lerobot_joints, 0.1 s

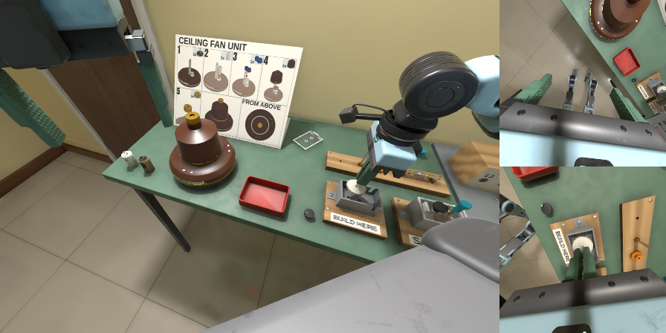R joints -4 108 37 132 103 -81 -2, 372 -342 111, 0 1 -100, 81 -59 -1, 4. L joints 152 25 -86 98 -58 101 -102, 425 76 310, 0 0 -100, 0 -100 0, 110. Torso joints 361. Base. Camera 205 -24 440, 63 -20 -75, -30 -95 0
{"right_j1.pos": -3.7, "right_j2.pos": 108.0, "right_j3.pos": 37.2, "right_j4.pos": 131.8, "right_j5.pos": 102.7, "right_j6.pos": -81.3, "right_j7.pos": -2.5, "right_grip.pos": 4, "left_j1.pos": 152.4, "left_j2.pos": 24.5, "left_j3.pos": -86.5, "left_j4.pos": 98.3, "left_j5.pos": -58.1, "left_j6.pos": 101.5, "left_j7.pos": -102.0, "left_grip.pos": 100, "t1.pos": 361.3, "forward.pos": 0.0, "left.pos": 0.0, "turn_left.pos": 0.0}

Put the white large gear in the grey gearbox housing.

{"right_j1.pos": -7.8, "right_j2.pos": 107.4, "right_j3.pos": 37.1, "right_j4.pos": 132.4, "right_j5.pos": 98.9, "right_j6.pos": -78.7, "right_j7.pos": -1.6, "right_grip.pos": 0, "left_j1.pos": 152.4, "left_j2.pos": 24.5, "left_j3.pos": -86.5, "left_j4.pos": 98.3, "left_j5.pos": -58.1, "left_j6.pos": 101.5, "left_j7.pos": -102.0, "left_grip.pos": 100, "t1.pos": 361.2, "forward.pos": -0.2, "left.pos": -0.2, "turn_left.pos": 0.0}
